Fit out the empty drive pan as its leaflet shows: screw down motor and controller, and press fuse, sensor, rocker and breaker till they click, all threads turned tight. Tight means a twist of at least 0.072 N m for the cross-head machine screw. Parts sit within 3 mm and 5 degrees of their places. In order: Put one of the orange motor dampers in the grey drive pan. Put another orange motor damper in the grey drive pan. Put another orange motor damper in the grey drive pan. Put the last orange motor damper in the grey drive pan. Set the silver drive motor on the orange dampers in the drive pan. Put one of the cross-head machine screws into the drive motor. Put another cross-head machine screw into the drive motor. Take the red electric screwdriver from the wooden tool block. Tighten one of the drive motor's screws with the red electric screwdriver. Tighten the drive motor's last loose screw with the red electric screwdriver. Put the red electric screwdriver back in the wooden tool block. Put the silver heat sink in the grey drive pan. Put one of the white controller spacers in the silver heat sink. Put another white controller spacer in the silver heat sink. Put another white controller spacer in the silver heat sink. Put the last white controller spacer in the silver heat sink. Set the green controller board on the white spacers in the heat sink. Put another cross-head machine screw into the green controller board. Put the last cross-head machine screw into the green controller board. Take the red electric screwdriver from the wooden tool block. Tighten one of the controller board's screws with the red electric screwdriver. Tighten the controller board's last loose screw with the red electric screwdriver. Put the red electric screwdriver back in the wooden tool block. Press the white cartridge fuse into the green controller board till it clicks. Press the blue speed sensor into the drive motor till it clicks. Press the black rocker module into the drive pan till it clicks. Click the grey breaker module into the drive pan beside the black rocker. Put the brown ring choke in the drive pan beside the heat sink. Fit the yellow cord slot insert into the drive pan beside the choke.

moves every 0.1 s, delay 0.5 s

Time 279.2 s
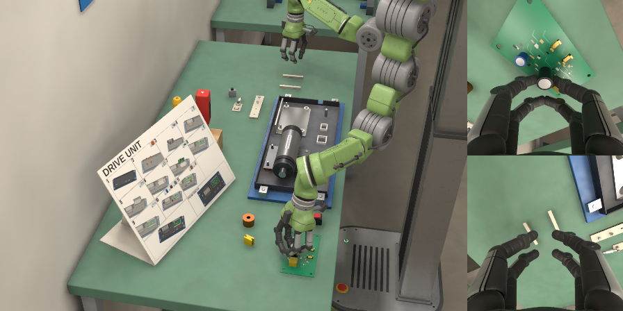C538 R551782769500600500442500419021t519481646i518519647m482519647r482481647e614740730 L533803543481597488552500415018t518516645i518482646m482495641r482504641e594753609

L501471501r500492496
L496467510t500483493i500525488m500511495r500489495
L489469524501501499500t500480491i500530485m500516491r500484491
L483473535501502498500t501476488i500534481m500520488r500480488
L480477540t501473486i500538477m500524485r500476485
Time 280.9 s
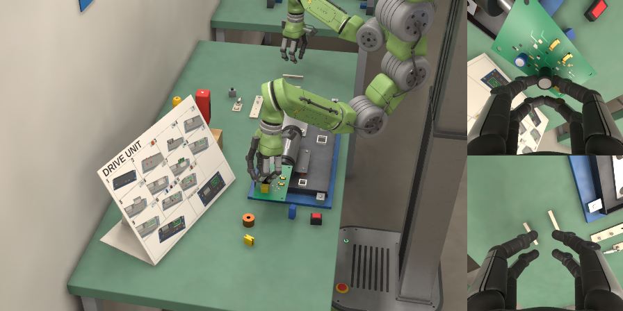C538 R551782769500600500442500419021t519481646i518519647m482519647r482481647e614740730 L514775591484598489550498414018t519516645i518483646m482495641r482504641e590748619

L502495548501499500500
L505496549
L508496548501499500500
L511496547501498500500
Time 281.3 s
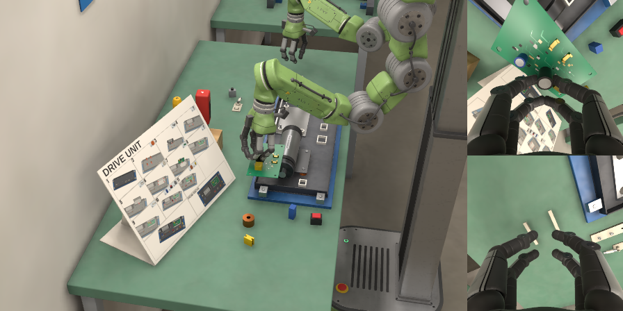C538 R551782769500600500442500419021t519481646i518519647m482519647r482481647e614740730 L511773613485598490552499414018t519516645i518483646m482495641r482504641e589747623

L514496547
L516496546501499501500
L518497545
L521498544
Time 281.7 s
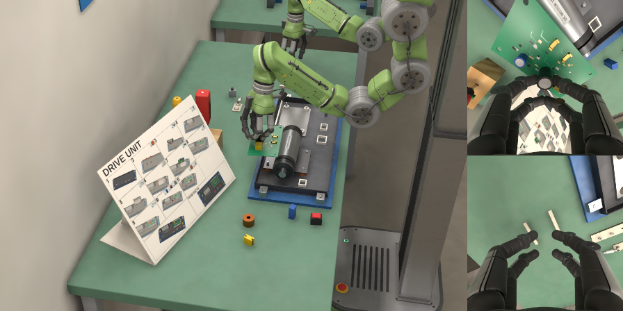C538 R551782769500600500442500419021t519481646i518519647m482519647r482481647e614740730 L513771637485598489554499416018t519516645i518483646m482495641r482504641e589746628

L524500543
L526502541500500500500t499469482i501545468
L528504539
L531507537
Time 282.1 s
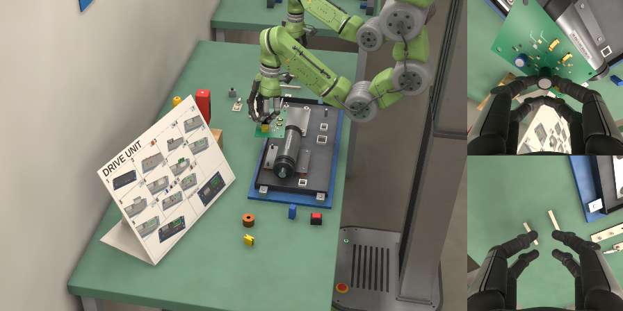C538 R551782769500600500442500419021t519481646i518519647m482519647r482481647e614740730 L520770657484598489555500416018t519516645i518483646m482495641r482504641e591744632

L532511535500500501500
L532516532
L531519528
L528521524500500500500
